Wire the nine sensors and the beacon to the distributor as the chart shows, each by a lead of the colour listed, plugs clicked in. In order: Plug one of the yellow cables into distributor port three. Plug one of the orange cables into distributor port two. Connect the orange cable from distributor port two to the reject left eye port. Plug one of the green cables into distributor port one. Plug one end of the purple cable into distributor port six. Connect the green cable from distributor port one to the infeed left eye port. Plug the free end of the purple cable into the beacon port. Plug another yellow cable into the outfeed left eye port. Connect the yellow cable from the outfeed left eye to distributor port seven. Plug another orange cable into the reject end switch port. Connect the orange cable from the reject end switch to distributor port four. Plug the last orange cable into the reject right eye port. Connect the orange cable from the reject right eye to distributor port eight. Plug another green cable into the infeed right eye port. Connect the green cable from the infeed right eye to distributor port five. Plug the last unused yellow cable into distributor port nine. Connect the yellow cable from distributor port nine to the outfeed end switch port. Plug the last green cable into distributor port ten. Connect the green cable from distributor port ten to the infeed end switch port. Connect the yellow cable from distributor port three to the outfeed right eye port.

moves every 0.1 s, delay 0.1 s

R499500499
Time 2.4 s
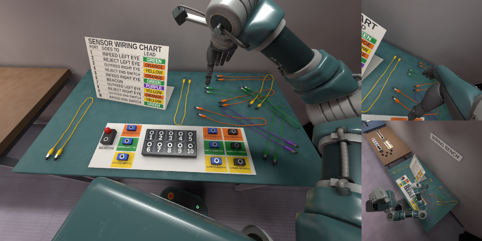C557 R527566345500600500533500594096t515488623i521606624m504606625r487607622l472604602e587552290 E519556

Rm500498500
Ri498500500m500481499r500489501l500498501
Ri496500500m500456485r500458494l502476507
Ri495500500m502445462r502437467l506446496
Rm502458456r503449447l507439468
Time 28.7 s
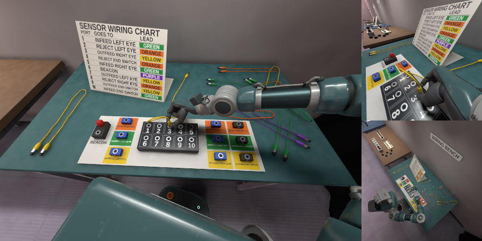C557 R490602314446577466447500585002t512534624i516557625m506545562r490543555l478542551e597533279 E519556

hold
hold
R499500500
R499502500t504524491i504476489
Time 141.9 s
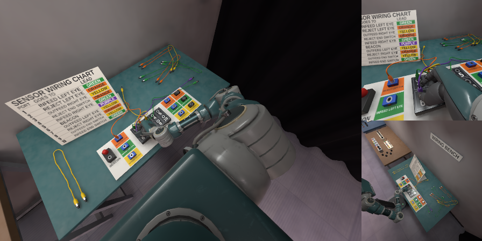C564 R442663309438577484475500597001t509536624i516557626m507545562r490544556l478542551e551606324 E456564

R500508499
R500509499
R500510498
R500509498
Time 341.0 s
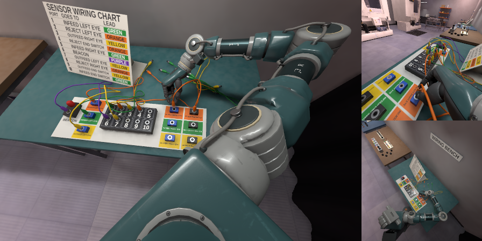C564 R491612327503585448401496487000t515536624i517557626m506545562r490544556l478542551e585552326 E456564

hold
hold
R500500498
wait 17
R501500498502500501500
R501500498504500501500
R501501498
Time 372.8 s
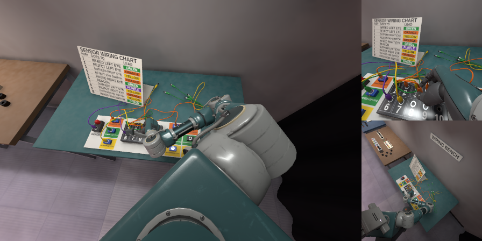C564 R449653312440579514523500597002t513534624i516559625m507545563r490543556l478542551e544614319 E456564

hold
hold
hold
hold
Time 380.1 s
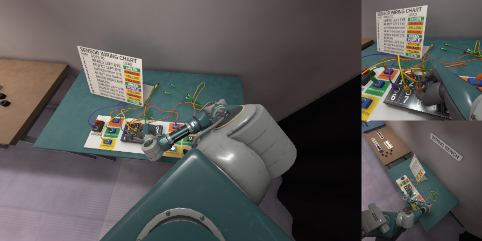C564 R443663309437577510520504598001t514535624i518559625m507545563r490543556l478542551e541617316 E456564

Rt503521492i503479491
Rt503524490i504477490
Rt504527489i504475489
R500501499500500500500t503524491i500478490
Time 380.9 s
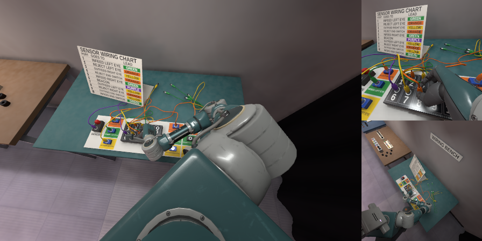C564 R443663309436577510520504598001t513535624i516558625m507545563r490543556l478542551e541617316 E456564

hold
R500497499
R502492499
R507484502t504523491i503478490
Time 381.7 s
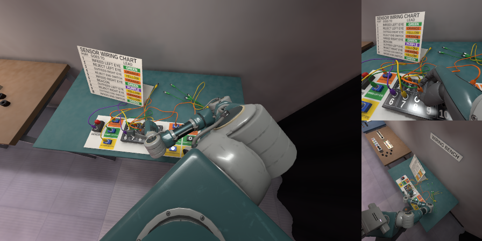C564 R447656311437577509520504598001t511535624i516558625m507545563r490543556l478542551e545614318 E456564

hold
Rt503513496
hold
hold
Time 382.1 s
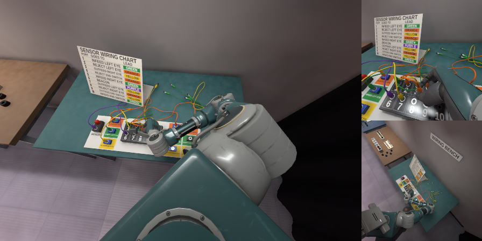C564 R449655312437577509520504598002t515534624i516559625m507545563r490543556l478542551e547612319 E456564

hold
R495501496502502499500
R489503494504504499500
R485503493506505499500t501513496
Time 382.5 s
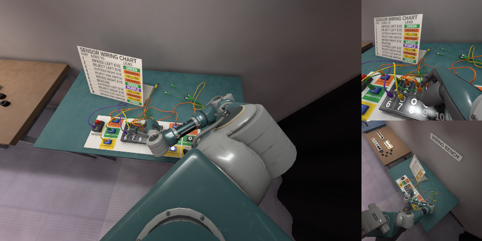C564 R449655311437577511521503598002t515534624i516559625m507545563r490543556l478542551e545613319 E456564

R486503493506504499500
R490507495503503499500
R494510497
R498510498500500500500
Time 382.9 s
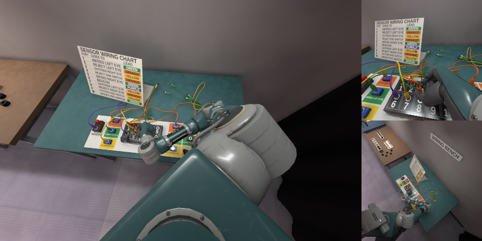C564 R443657310439577520526496596002t514534624i516559625m507545563r490543556l478542551e538619314 E456564

R499508498
R500505498
hold
hold
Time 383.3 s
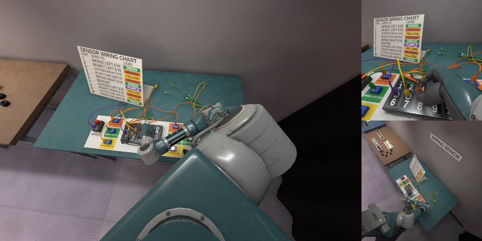C564 R442661309439577520527496596002t514534624i516559625m507545563r490543556l478542551e537620313 E456564

Rt500513496
hold
R499500499
R499501499
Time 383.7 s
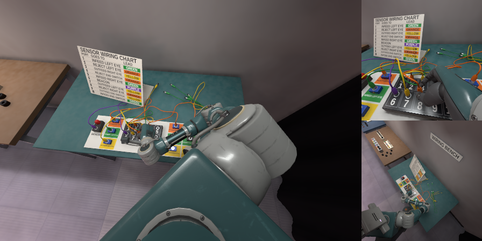C564 R443661309439577520526496596002t513534624i516559625m507545563r490543556l478542551e537620313 E456564

R499502499e498498503
R500503499
R500504499
R500504499
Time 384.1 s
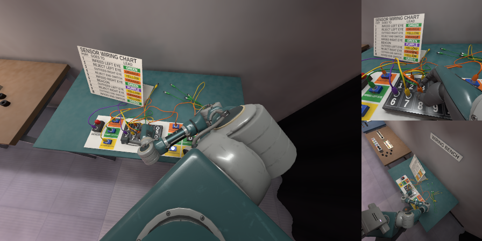C564 R442662309439577520526496596002t513534624i516559625m507545563r490543556l478542551e536620313 E456564

R500503498
R501503498t502515495i502486495
R502504498t502518494i503483494
R504504498t503521492i504481492
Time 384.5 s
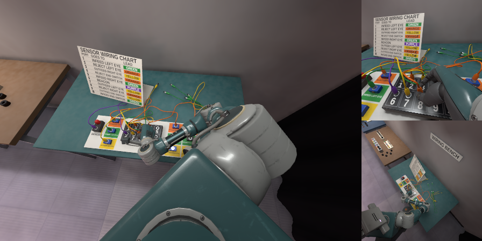C564 R442662309439577520527496596002t513534624i516559625m507545563r490543556l478542551e536620313 E456564

Rt503523491i504478491
R501503499t503526489i503476489
Rt503526489i502475488
hold
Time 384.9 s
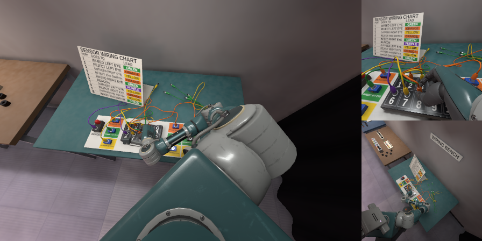C564 R443663309439577520527496596001t514535624i518558625m507545563r490543556l478542551e537620313 E456564

hold
R500500499
R500498498
R500497498
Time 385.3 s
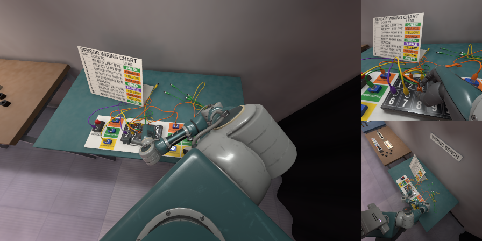C564 R443662309439577520526496596001t513535624i516558625m507545563r490543556l478542551e537620313 E456564

R500496498t503519493i503482493
Rt503512496i501489496
R500498499i502489496
hold
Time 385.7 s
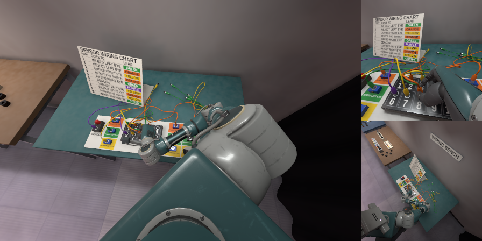C564 R443661309439577520526496596002t512535624i516559625m507545563r490543556l478542551e537620313 E456564

Ri502488496
hold
R499500498499498501500
R498500497497497503500
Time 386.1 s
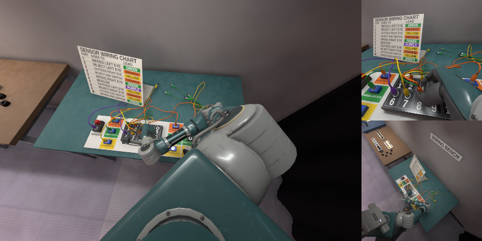C564 R443661309439577520526496596002t513535624i516559625m507545563r490543556l478542551e537620313 E456564

R498500498496496503500
R499501498496496503500
R499501499
R500502499
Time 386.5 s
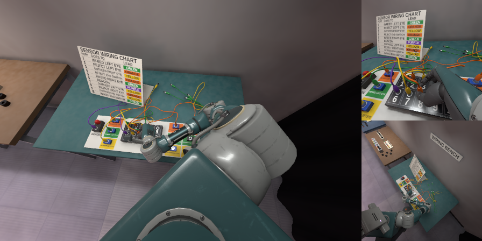C564 R442661309435575512521502598002t513535624i516559625m507545563r490543556l478542551e540618315 E456564

R500504498
R501505498
hold
R500502499
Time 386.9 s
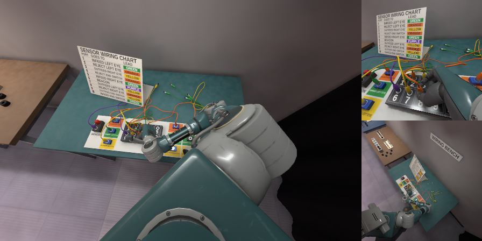C564 R442663308435575512521503598002t513535624i516559625m507545563r490543556l478542551e541618314 E456564

Rt503515496i502485495
Rt504517494i503482493
Rt504523491i504478490
R502500498t505529487i506472486
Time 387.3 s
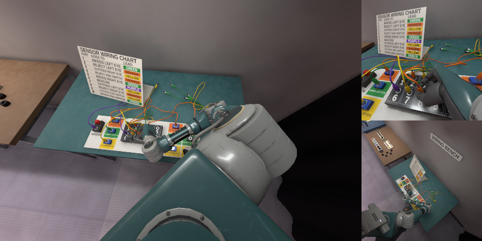C564 R442663309435575512521503598002t513535624i516559625m507545563r490543556l478542551e540618314 E456564

R503501498t505532485i505469484
R502502499t504525490i503476489
R501504499t504520493i503481493e500498503
R501506499t504523491i503478491
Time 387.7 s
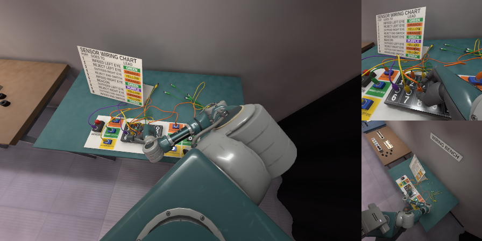C564 R443663308435575512521503598001t513535624i517558625m507545563r490543556l478542551e541618314 E456564

R500507499t504526489i503475488
R500508498t504529487i505472486
R500509497t504532485i506469484
R500510497
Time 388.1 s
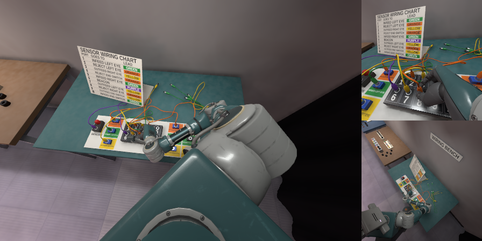C564 R442665309434574512521503598001t514535624i516558625m507545563r490543556l478542551e541618315 E456564

R500509497
hold
hold
R500505498
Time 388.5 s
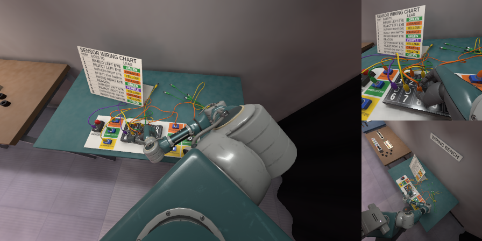C564 R442666309434574512521503598001t514536624i517558625m507545563r490543556l478542551e540619314 E456564

R500502498
R500499499
R500497499
R500497499
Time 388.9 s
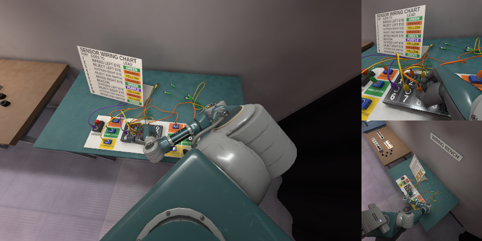C564 R443665308435575512521503598001t514535624i517558625m507545563r490543556l478542551e541618314 E456564

R500496498t504525490i504476489
Rt504526489i504475488
Rt505529487i505472486
Rt506532485i506469484
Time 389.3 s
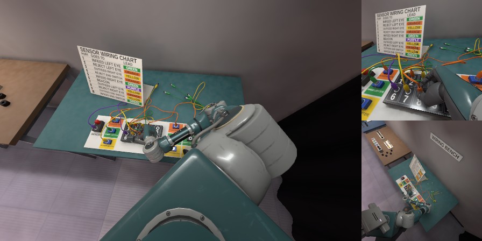C564 R443665308435575512521503598001t512535624i516558625m507545563r490543556l478542551e541618314 E456564

Rt507532485
hold
hold
R501499499
R501501499t506525490i504476489
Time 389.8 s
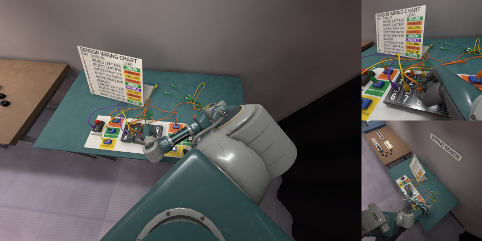C564 R443665308435575512521503598001t512536624i516558625m507545563r490543556l478542551e541618314 E456564

R501500499t502509497i501491497
R501499499t500499500i500501500
Ri500501500
Rt500499500i500502500
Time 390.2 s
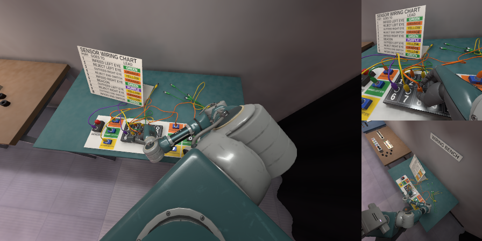C564 R443665308435575512521503598003t512534624i516559625m507545563r490543556l478542551e541618314 E456564

Rt500499500i500502500
Rt501494500i500505500m500500502r500499501l500499501
Rt502494500i499504500r500499502
Rt502496500m500499507r500498506l501498505
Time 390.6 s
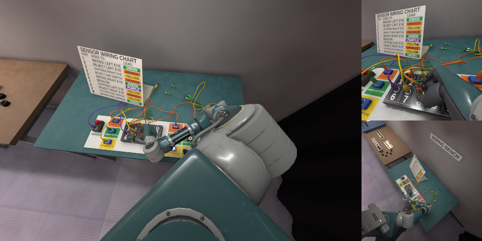C564 R443665308435575512521503598009t512530624i516564625m507545564r490542556l478541551e541618314 E456564

R501498498t502499500m500499504r500499504l500499504
R507486496502499499500m500499507r500498504l501499506e504495506
R514473495506498498500t501501500m500500505r500498503e508492508
R511463496514495497500m499500505r500499503l501499504e503493508
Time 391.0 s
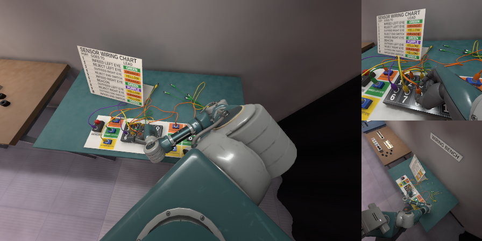C564 R445660308435575513520501598012t514528624i515565626m507543570r490540562l478540557e542617315 E456564

R503458498521493496500l500500502e495494509
R495460503525491497500r500500502l500500501e491492512
R490466508526489498500m500500501r500500502e493488515
R489472515525487498500r500501501
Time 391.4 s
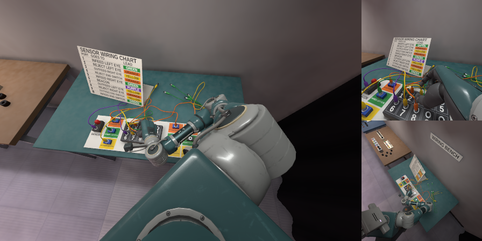C564 R446643309437572528508469595011t515528624i515565626m506543574r490539565l479539559e541614319 E456564

R491475520524485497500r500501501
R494478526523484496500
R498480532521483493500
R503483537518482489500e529451526
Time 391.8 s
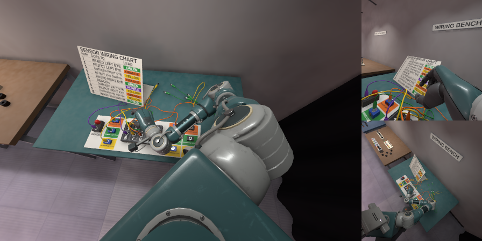C564 R442633320433564537485439578011t515528624i515565626m506543574r490540566l479539559e543605328 E456564

R507485540515482486500e533446522
R510489542514483483500e535447514
R512492541513484481500e533451507
R513495540511485480500
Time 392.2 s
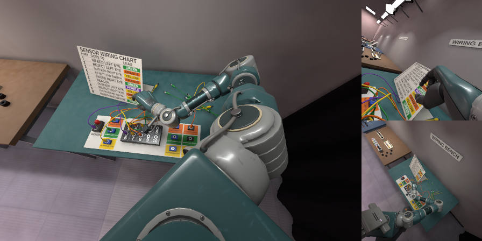C564 R446628338439571536452431554011t515528624i515565626m506543574r490540566l479539559e556583337 E456564

R514498539511485480500
R515500537512485480500
R515503535512485480500
R515505533512484481500
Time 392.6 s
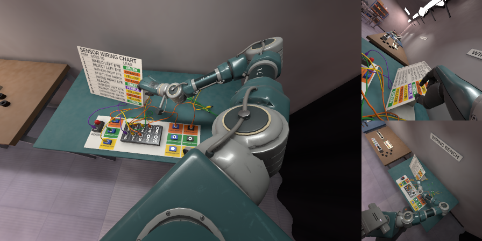C564 R453628356454581537423443528011t515528624i515565626m506543574r490540566l479539559e567568337 E456564

R516507531513483482500
R516509528514482484500
R515511525514480486500
R515513523514479488500
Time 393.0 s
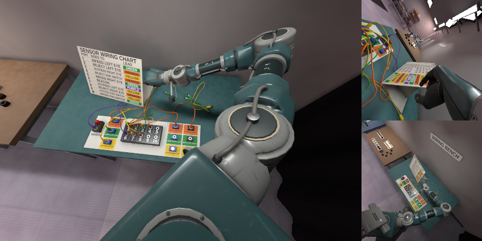C564 R460632370465583543407463496011t515528624i515565626m506543574r490540566l479539559e569561336 E456564

R516515521514478490500
R517518518514478492500
R517518516514477495500
R515519515513476497500
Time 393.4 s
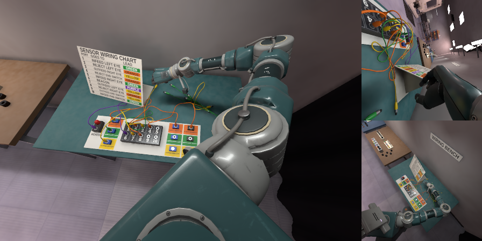C564 R467640380461578548411481458011t515528624i515565626m506543574r490540566l479539559e570565335 E456564

R514520515513476498500
R514522514512475500500
R514523513511476501500
R513524511510478502500
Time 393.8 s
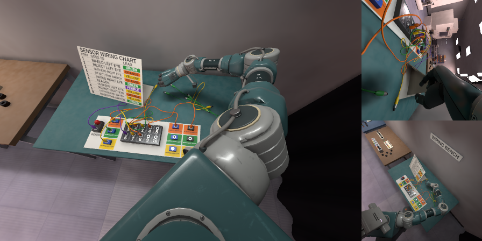C564 R473649386444570544433493426011t515528624i515565626m506543574r490540566l479539559e566574335 E456564

R511523508508481502500
R507522505505485502500
R505520503503490501500
R502513500502495500500
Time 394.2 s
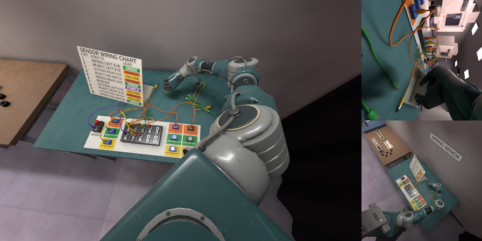C564 R477659390431564534454499411011t515528624i515565626m506543574r490540566l479539559e556583336 E456564

hold
hold
R501498498500500500500
R500499499
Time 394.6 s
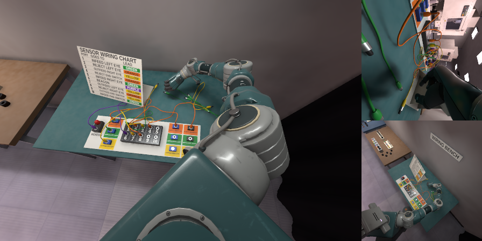C564 R477661390430564533457500410011t515528624i515565626m506543574r490540566l479539559e552586336 E456564

hold
R499499498
R500499498
R501504498e498505501
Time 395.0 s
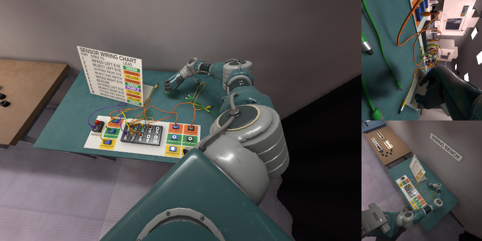C564 R477661390430563533457500410011t515528624i515565626m506543574r490540566l479539559e552586336 E456564

R500511498e498512501
R500514498e498517501
R500512498e498515500
R500506498e498509500
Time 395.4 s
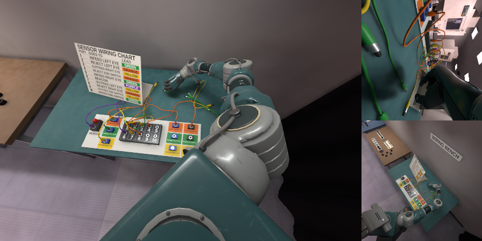C564 R477661390430564533457500410011t515528624i515565626m506543574r490540566l479539559e552585337 E456564

hold
hold
hold
hold
R501508500498500501500
